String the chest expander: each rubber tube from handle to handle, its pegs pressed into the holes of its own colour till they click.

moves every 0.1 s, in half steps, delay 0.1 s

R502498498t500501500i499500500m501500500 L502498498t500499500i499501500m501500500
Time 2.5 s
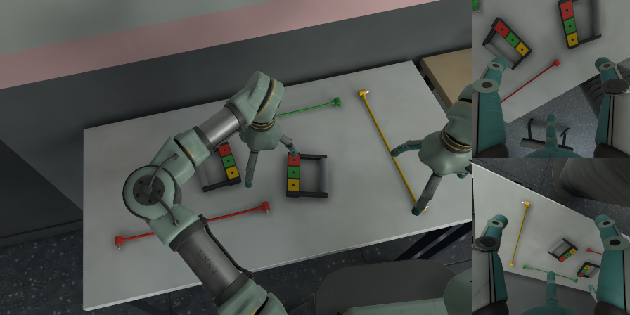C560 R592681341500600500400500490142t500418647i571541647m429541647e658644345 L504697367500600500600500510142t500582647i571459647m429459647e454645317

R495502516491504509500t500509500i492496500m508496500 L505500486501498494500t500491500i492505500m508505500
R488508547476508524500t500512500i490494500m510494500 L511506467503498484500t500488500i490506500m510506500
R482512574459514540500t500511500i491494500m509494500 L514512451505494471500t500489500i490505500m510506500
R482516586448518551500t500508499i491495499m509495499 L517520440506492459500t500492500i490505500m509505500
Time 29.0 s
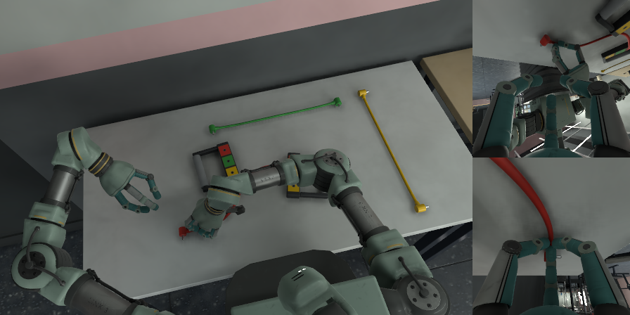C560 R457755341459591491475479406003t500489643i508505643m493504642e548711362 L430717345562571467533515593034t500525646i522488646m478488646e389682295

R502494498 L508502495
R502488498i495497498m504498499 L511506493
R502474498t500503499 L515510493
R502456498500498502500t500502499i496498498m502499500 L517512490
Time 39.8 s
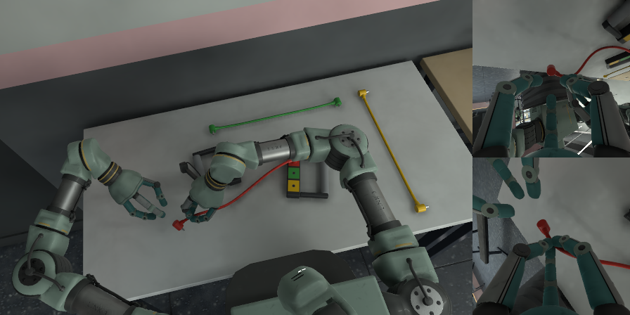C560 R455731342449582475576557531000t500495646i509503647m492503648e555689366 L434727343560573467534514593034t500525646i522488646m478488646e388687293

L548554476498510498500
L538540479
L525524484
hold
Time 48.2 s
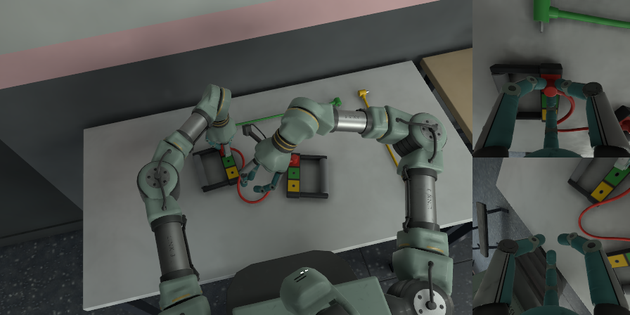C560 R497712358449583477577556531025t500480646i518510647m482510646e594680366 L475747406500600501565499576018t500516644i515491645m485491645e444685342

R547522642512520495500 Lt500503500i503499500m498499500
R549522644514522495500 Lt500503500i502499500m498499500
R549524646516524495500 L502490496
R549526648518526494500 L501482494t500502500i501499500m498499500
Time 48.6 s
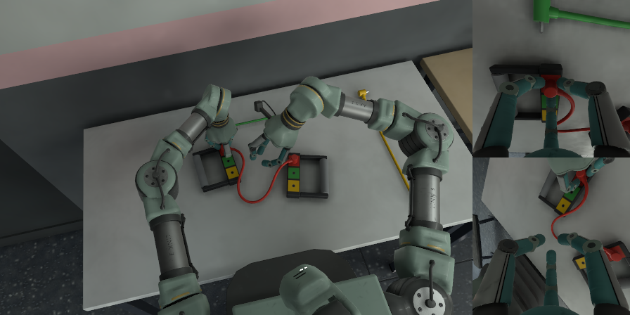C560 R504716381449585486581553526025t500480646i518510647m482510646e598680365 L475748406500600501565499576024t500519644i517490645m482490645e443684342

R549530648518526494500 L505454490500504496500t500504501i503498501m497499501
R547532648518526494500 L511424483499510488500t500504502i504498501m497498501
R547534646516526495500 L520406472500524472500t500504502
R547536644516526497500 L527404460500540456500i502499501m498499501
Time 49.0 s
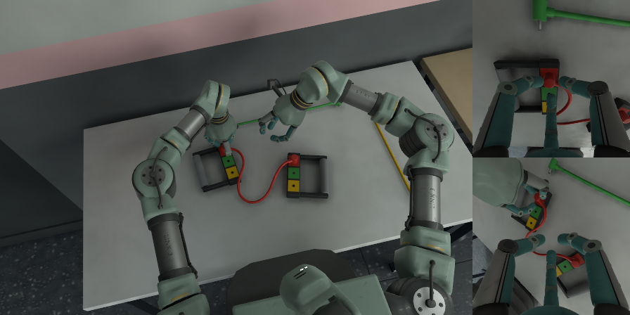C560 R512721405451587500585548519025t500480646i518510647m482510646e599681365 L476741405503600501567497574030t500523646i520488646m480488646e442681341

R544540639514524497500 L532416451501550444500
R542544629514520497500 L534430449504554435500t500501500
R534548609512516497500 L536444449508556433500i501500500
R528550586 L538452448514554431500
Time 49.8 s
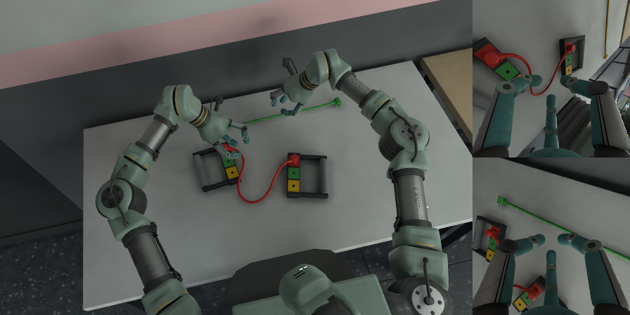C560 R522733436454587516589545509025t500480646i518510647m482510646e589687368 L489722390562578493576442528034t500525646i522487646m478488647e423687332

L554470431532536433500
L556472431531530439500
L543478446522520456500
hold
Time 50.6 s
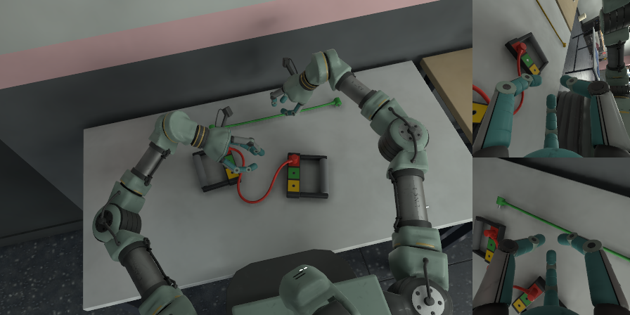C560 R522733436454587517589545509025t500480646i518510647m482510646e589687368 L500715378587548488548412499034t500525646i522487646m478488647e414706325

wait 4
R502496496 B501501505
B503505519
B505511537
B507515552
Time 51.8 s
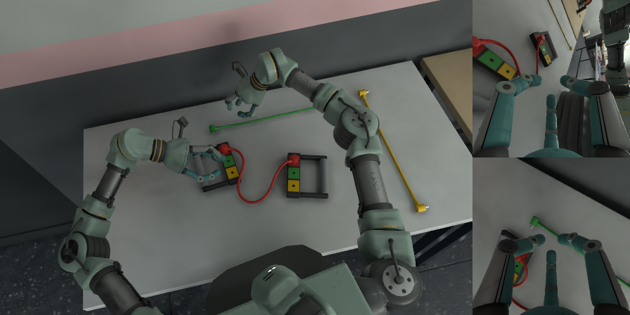C560 R481733434452587508586545525025t500480646i518510647m482510646e560687378 L470716373588547504547412508034t500525646i522487646m478488647e396706306

hold
hold
hold
R498500496
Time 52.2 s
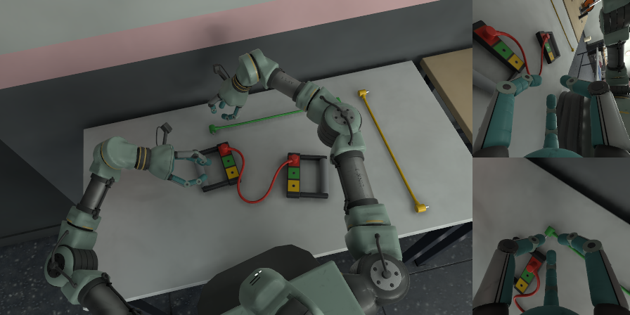C560 R473733432452587506585545528025t500480646i518510647m482510646e554687380 L464715370588548507547412509034t500525646i522487646m478488647e392706301

hold
hold
hold
hold
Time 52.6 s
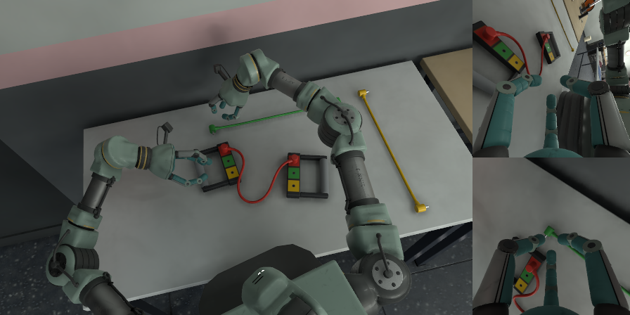C560 R473733432452587506585545528025t500480646i518510647m482510646e553687380 L464715371588547507547412509034t500525646i522487646m478488647e392706301

hold
hold
hold
hold
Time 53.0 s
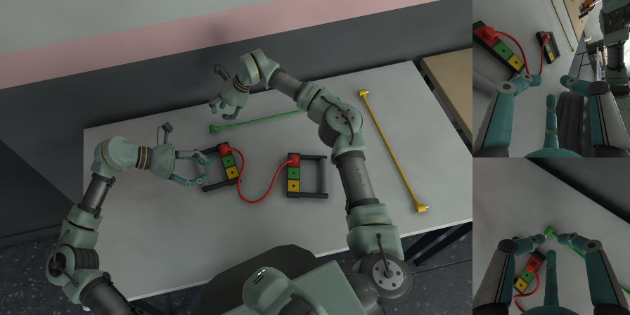C560 R473733432451587506585545528025t500480646i518510647m482510646e553687380 L464715371588548507547412509034t500525646i522487646m478488647e392706301

R506526495
R510556495500502500500
R512586495
R512594495
R510584495
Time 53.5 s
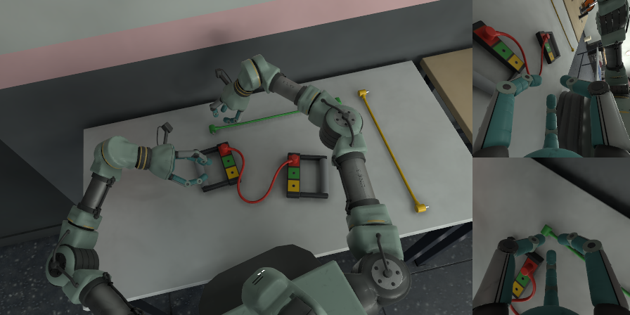C560 R474740432452587506585545528025t500480646i518510647m482510646e555691380 L464715371588548507547412509034t500525646i522487646m478488647e392706301

R506568495
R504546496t500503499i495497498m504497498
R502530496t500503500i497498500m502498500
R502516496t500504500i496498500m503498500
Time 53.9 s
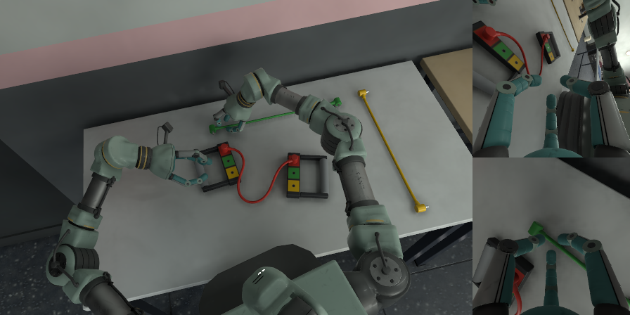C560 R475752432452587506585545527023t500480646i517510646m483510646e556698380 L464715371588548507547412509034t500525646i522487646m478488647e392706301

Rt500503501i497498501m502499501
R502502498t500504500i496498500m503499501
Rt500504500i496498500m503499501
Rt500505500i496497500m503499501
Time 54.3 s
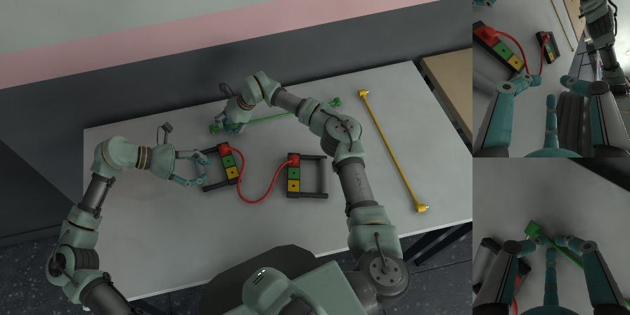C560 R475754432452587507585545528013t500485647i513507647m487507646e556699380 L464715371588548507547412509034t500525646i522487646m478488647e392706301

Rt500504500i496497500m503499501
Rt500505500i495497500m503499501
Rt500505500i494497499m504499500
Rt500505500i493497499m505499500
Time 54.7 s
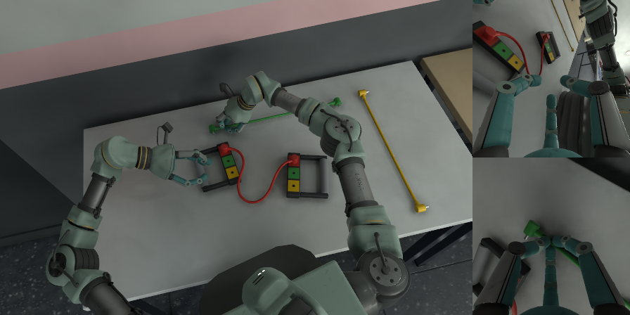C560 R475754432452587507585545527005t500490647i510505648m490504647e556699380 L464715371588548507547412509034t500525646i522487646m478488647e392706301

Rt500506500i497499499m504500500
R500500496t500506499i497499498m502501499
Rt500507499
Rt500505497i490495496m508497497
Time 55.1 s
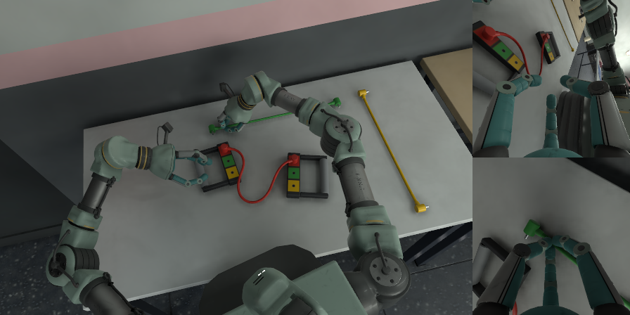C560 R475754432452587507585545527002t500494648i510505649m490504648e556699380 L464715371588548507547412509034t500525646i522487646m478488647e392706301

Rt500508495i486492493m512494494
Rt500510493i483490491m516492492
hold
R500496496 L504500498
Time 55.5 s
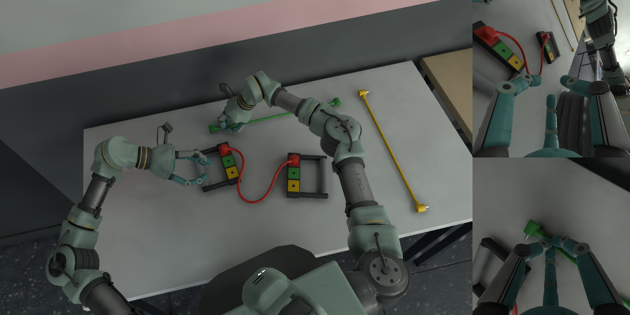C560 R475754432452587507585545527000t500495647i508504648m491503647e556699380 L464715371588548507547412509034t500525646i522487646m478488647e392706301

R500488496 L508502497
R501472492500498500500 L510504499
R505450486500494500500t500509495i486493492m513495493 L512504499
R515424467498478500500t500506497i489495494m510497495 L514504499
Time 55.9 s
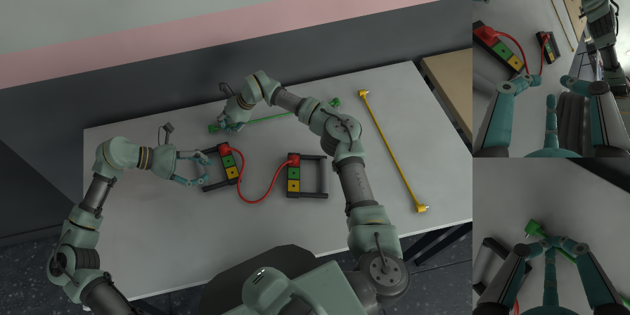C560 R475752432452587506585545528000t500495647i508504648m491503648e556699380 L465716371588548507547412509034t500525646i522487646m478488647e392707301

R523408446498460498500t500505497i490496495m508497496 L516504497
R531404423496440498500 L516504497
R536410406494424501500 L516504499
R539420400492416505500t500506497m510497495 L514504499
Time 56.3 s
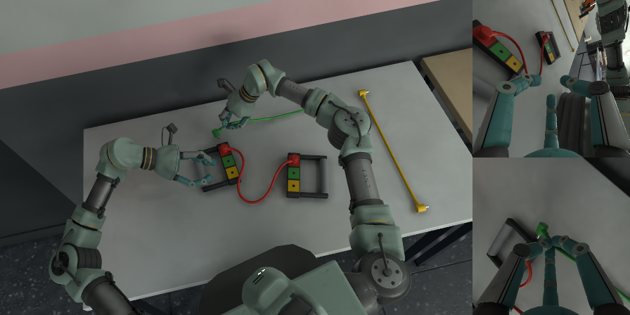C560 R478739424452588495578545545000t500495647i509504649m491503648e560691381 L467717371588548507547412509034t500525646i522487646m478488647e393707302

R541430396491412509500i488495494m511497495 L514504499
R543440394489410515500t500507497i487494493m512496494 L514504499
R542448390488412519500t500508496i486493492m513495493 L514504499500502498500
R544452386488416523500t500509495i485493491m514494492 L514504499
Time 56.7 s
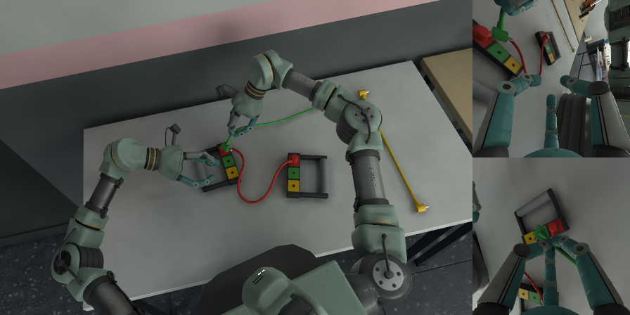C560 R484729407456585470548550572000t500495647i509504649m491503648e564685380 L469718371588548507547412509034t500525646i522487646m478488647e394708303

R544458386488426523500i484492491m515494492 L512504499
R541468394490440521500t500509495 L512504499
R534480409491456517500 L512504499
R523490438495472510500 L510502497
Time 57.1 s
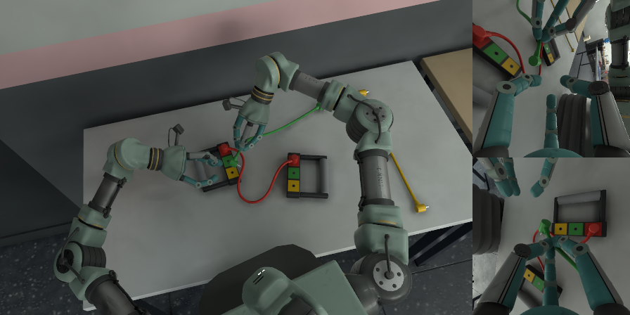C560 R491723390462578450512558581000t500496647i508504649m491503648e570684380 L471719371588547506546412509034t500525646i522487646m478488647e395709304

R513494465t500507497i488494493m512496494
Rt500504498i491496495m509498496
R501496494498498500500
R502498496t500505498
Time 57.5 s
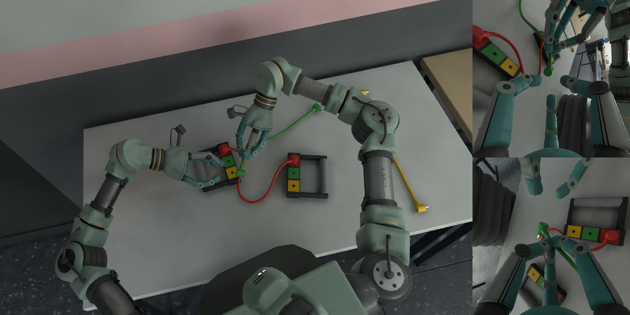C560 R493722385464576445502559581000t500496647i509504649m491503648e574685380 L472719371588547506546412509034t500525646i522487646m478488647e395710304

hold
hold
Rm510497495
Rt500505497i489495494
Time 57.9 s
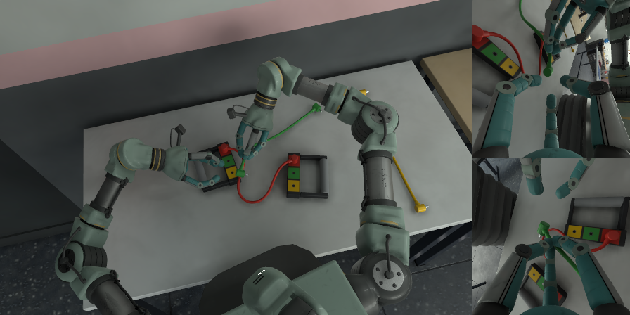C560 R493722384464575445502560580000t500496647i509504649m491503648e574685380 L472719371588547506546412509034t500525646i522487646m478488647e395710304

hold
hold
hold
hold
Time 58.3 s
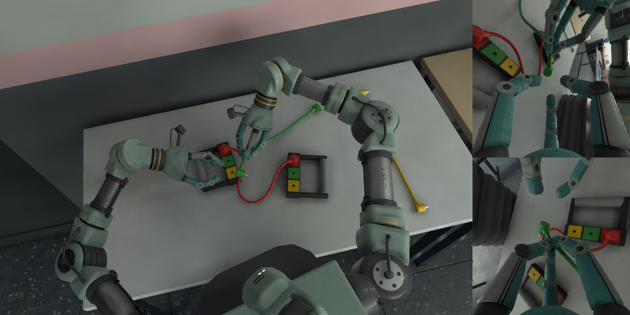C560 R493722384464575445502560580000t500496647i509504649m491503648e574685380 L472719371588547506546412509034t500525646i522487646m478488647e395710304

hold
hold
hold
hold
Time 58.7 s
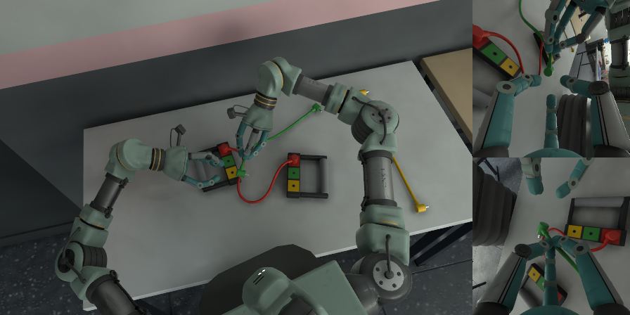C560 R493722384464575445502560580000t500496647i509504649m491503648e574685380 L472719371588547507546412509034t500525646i522487646m478488647e395710304

hold
hold
hold
hold
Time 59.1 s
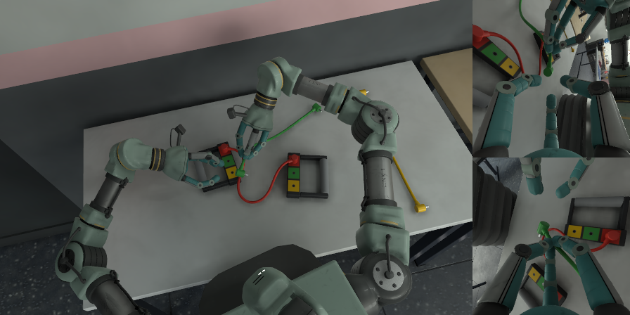C560 R493722384464575445502560580000t500496647i509504649m491503648e574685380 L472719371588547507546412509034t500525646i522487646m478488647e395710304

hold
hold
hold
hold
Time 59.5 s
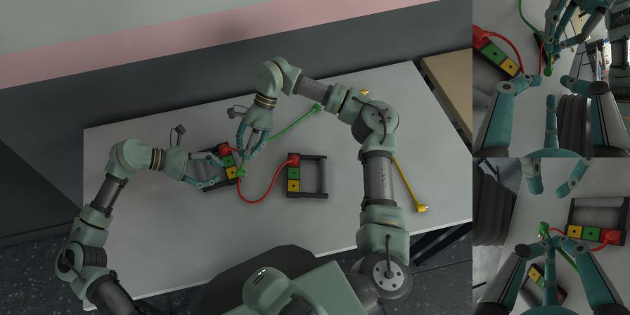C560 R493722384464575445502560580000t500496647i509504649m491503648e574685380 L472719371588547507546412509034t500525646i522487646m478488647e395710304

hold
hold
hold
hold
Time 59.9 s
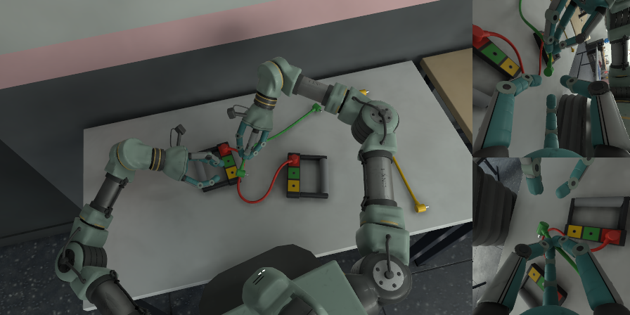C560 R493722384464575445502560580000t500496647i509504649m491503648e574685380 L472719371588547507546412509034t500525646i522487646m478488647e395710304

hold
hold
hold
hold
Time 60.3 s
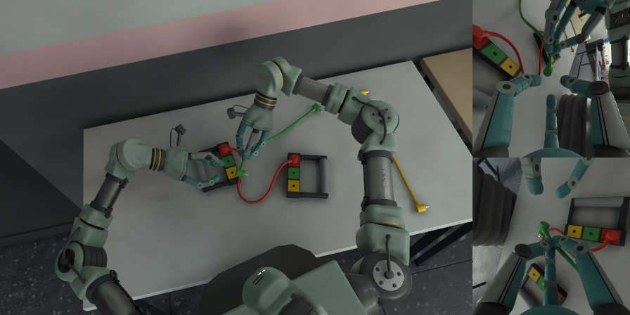C560 R493722384464575445502560580000t500496647i509504649m491503648e574685380 L472719371588547507546412509034t500525646i522487646m478488647e395710304

hold
hold
hold
hold
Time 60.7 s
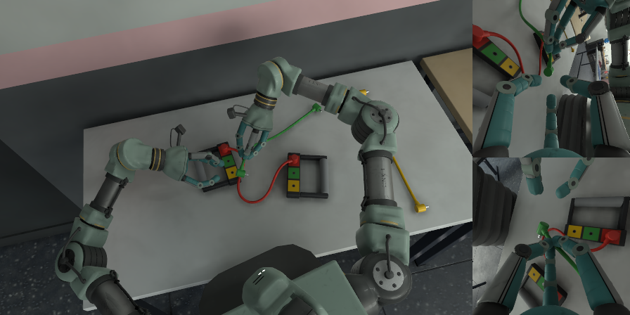C560 R493722384464575445502560580000t500496647i509504649m491503648e574685380 L472719371588547507546412509034t500525646i522487646m478488647e395710304

hold
hold
hold
hold
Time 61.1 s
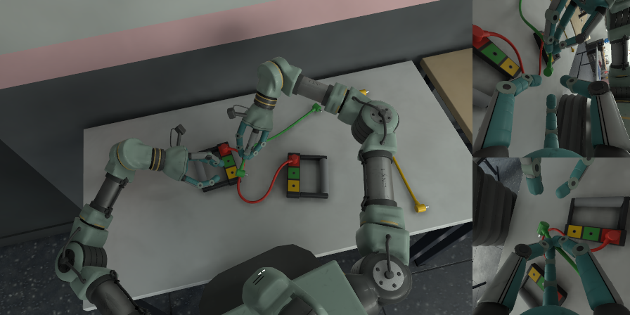C560 R493722384464575445502560580000t500496647i509504649m491503648e574685380 L472719371588547507546412509034t500525646i522487646m478488647e395710304

hold
hold
hold
hold
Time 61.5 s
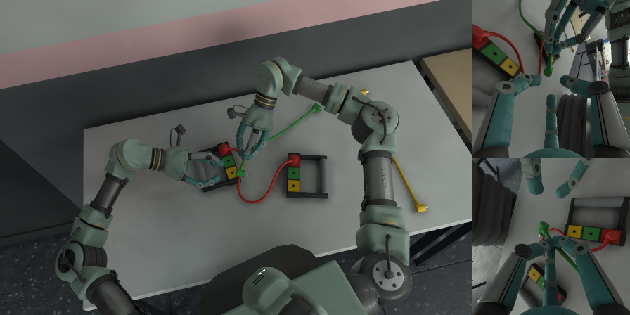C560 R493722384464575445502560580000t500496647i509504649m491503648e574685380 L472719371588547507546412509034t500525646i522487646m478488647e395710304

hold
hold
hold
hold
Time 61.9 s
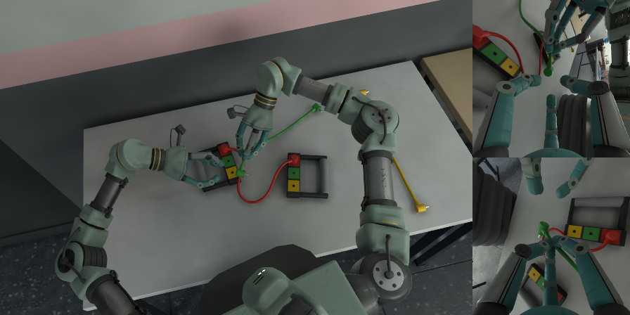C560 R493722384464575445502560580000t500496647i509504649m491503648e574685380 L472719371588547507546412509034t500525646i522487646m478488647e395710304

L504502500500502500500
L521520508501518492500
L541538514503536484500
L562548515504540480500
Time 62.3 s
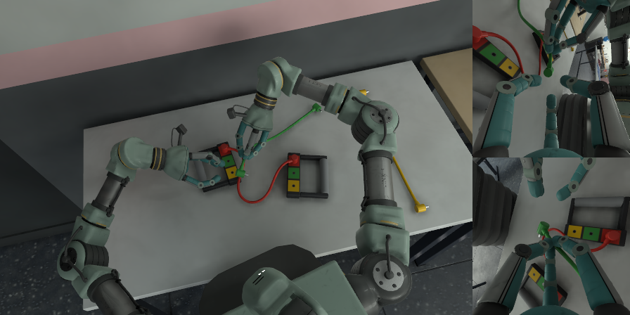C560 R493722384464575445502560580000t500496647i509504649m491503648e574685380 L473721372589545503545411507034t500525646i522487646m478488647e396710305

L571546510504534482500
L566536502503520488500
L554526495t500496500i497502500m504502500
L534514495t500489500i490506500m511506500
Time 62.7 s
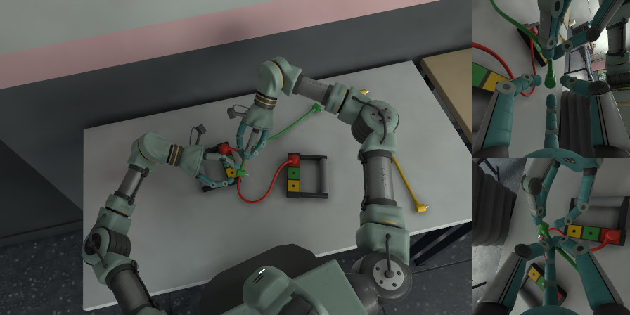C560 R493723385464575445502560580000t500496647i509504649m491503648e574685380 L483728374592537488537407499034t500525646i522487646m478488647e407715313

L518504494t500489500m511506500
Lt500495500i491505500m505503499
L502498498500500500500i499500500m503502499
Lt500486493i483509490m519512488
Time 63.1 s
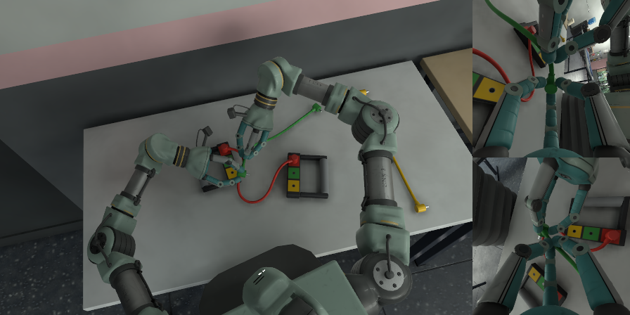C560 R493722385464575445502560580000t500496647i509504649m491503648e574685380 L486729373592537487537407498019t500517647i515492648m484491648e409717314

Lt500474484i470517476m533519474
Lt500474484i470517476m533519474
Lt500476485
hold
hold
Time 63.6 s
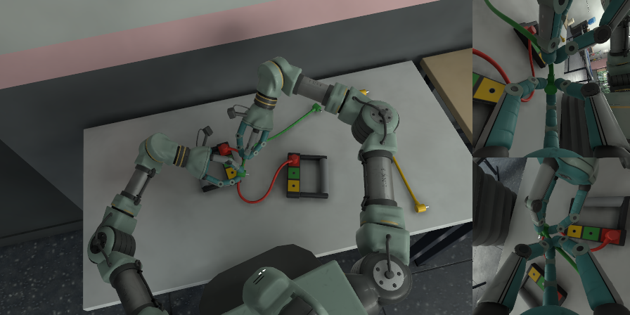C560 R493722385464575445502560580000t500496647i509504649m491503648e574685380 L487729373592537487537407498015t500515646i513492646m486492647e409717315

Rt500503498i491496495m508497496
Rt500497499i497499497m503500497
Rt500491499i503503497m498504498
Rt500489500i505504498m496505499
Rm496505499
hold
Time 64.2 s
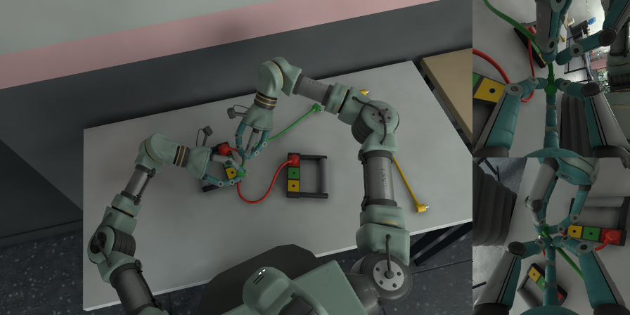C560 R493722384464575445502560580008t500488646i511506646m489506646e574685380 L486729373592537487537407498015t500515646i513492646m486492647e409717315

Ri501501500m499501500
hold
R510488501t500495500i504502500m496502500
R527470510m496502500
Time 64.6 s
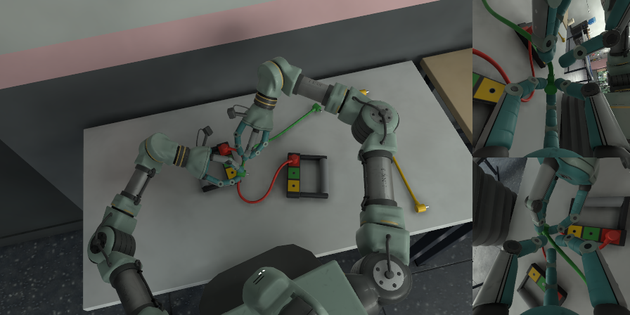C560 R493722384464575445502560580016t500484647i514508646m486508646e574685380 L487729373592537487537407498015t500515646i513492646m486492647e409717315

R556452515 L494494503509504511500
R589440512 L483488514523508532500
R617436504 L476484526535516551500
R638436496 L475484532542520565500
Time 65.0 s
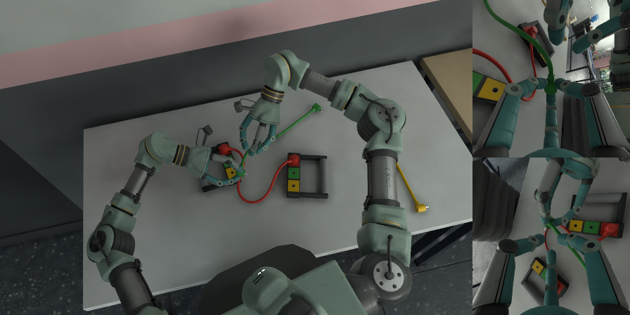C560 R500717387464575445502560580024t500480647i518510647m483510646e578682379 L486729374590541487541409494015t500515646i513492646m486492647e409714316

R647440487 L481488536542526571500
R649448481 L485492535543528573500
R641454478 L487494535539532573500t500475485i470519475m534519473
R626460477 L489498535537534573500t500472482i466521470m537521468
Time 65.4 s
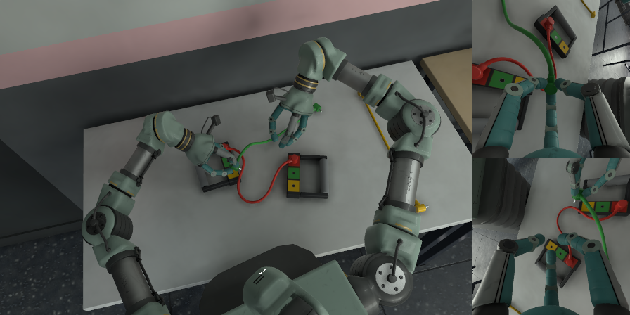C560 R522708386464575445502560580025t500479647i518510647m482510646e595678373 L482729380569572490567432470015t500515646i513492646m486492647e413696322

R597470479 L491504533533538575500t500475485i469519475m534519473
R561482485 L493512533529540576500t500472482i466520470m536521468
L495520531523540574500t500475485i469518475m533519473
L496530526518538571500t500472482i466520470m536521468
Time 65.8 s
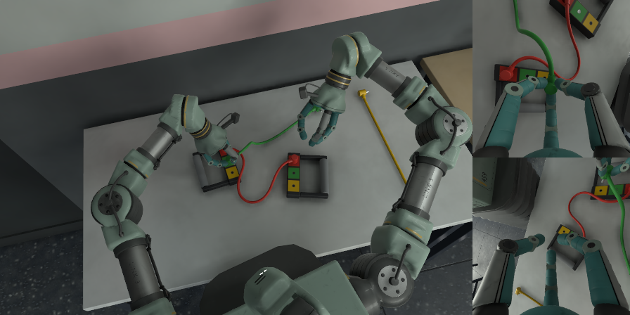C560 R539703383464575445502560580025t500479647i518510647m482510646e608676367 L480730386534594495578469446015t500515646i514492646m486492647e425680327

R500496496 L498530518513530557500t500473482i467520471m536520469
L499520508509520537500t500477486i471517477m532518475
hold
L498502498
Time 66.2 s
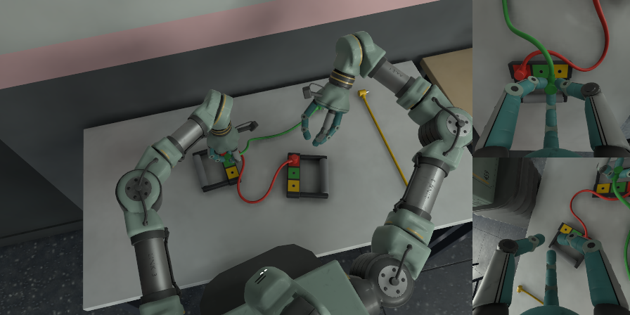C560 R540703383464575445502560580025t500479647i518510647m482510646e608676366 L479735390501600500573499431015t500515646i514492646m486492647e438673331

hold
hold
L500498496
hold
